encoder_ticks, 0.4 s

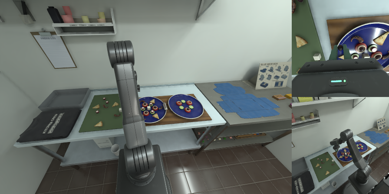R joints -8 47 79 0 54 8, 610 16 103, 0 0 -100, 1 -100 0, 17. Torso joints 520. Base. Head -7 42. Camera -85 -10 718, 74 -9 -67, -12 -99 0
1953,2585,2943,2052,2660,2134,17,520,0,0,2048,1970,2526

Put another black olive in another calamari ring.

2090,2577,2962,2048,2652,2000,16,520,0,0,2048,1971,2526
